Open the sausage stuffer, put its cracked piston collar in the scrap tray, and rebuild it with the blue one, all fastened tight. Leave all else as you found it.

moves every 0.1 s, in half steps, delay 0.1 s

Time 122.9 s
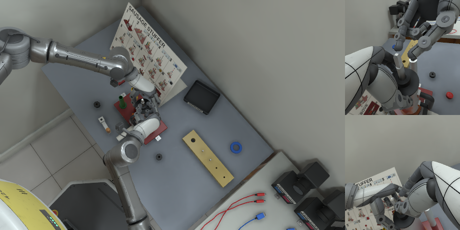C571 R491762346474554580595499531007t516534635i517566636m507547580r489543571e498759215 L489783353493591459402501518056t513486634i526415635m507414635r489453560e388705369

R510506505496466498500 L496532495t503449483i498528494e509514492
R510506502494466500500 L493530495t503449483
R507504502496472501500 Lt502449483
R506502500497480500500 L493518495t506449483m499526492
R504500502499488498500 Lt506449483
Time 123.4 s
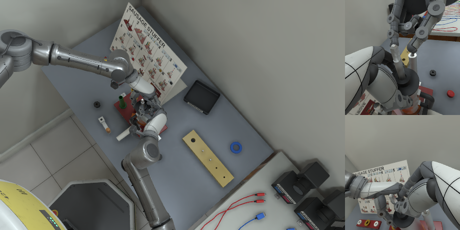C571 R492764347453557568582500557007t516534635i517566636m507547580r489543571e517749214 L489787353493591459402501518056t513486634i528415635m507414635r489453560e388707369

Lt506449483
Lt506449483
Lt506449483
Lt506449483
Lt506449483
R500500500 Lt506449483
Lt506449483
R502500499 Lt506449483
Lt506449483
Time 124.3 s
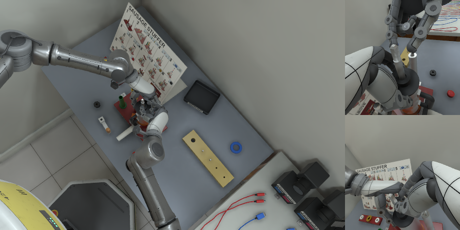C571 R492764347450557565579500562007t516534635i517566636m507547580r489543571e521747214 L489787353493591459402501518056t513486634i528415635m507414635r489453560e389707369

Lt506449483
Lt506449483
R497500505 Lt506449483
R491500511498504501500 Lt506449483
R489498515 Lt506449483
R489498515500504500500 Lt506449483
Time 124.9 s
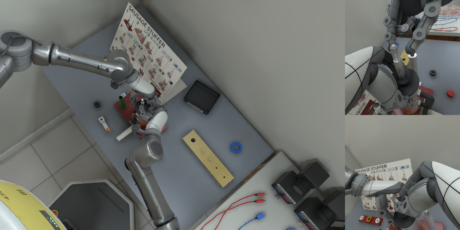C571 R491764348450557565580500560007t516534635i517566636m507547580r489543571e520748215 L489787353493591459402501518056t513486634i528415635m507414635r489453560e389707369

R490500513 Lt506449483
R489500512 Lt506449483
R492498509 Lt506449483
Ri500501500 Lt506449483
Lt506449483
